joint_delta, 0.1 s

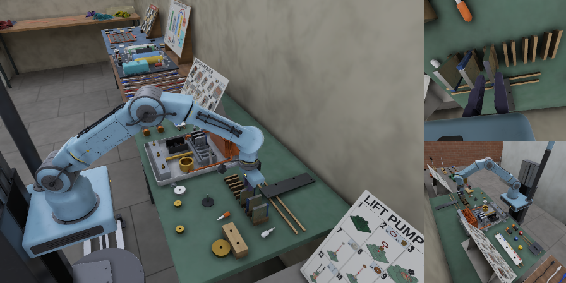R joints 20 51 -1 70 -19 71 -40, 654 -225 93, 0 0 -100, 1 100 0, 18. Torso joints 456. Base. Camera 284 -844 772, 30 77 -57, 92 -38 -3

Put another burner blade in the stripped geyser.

R501518500499504484505500
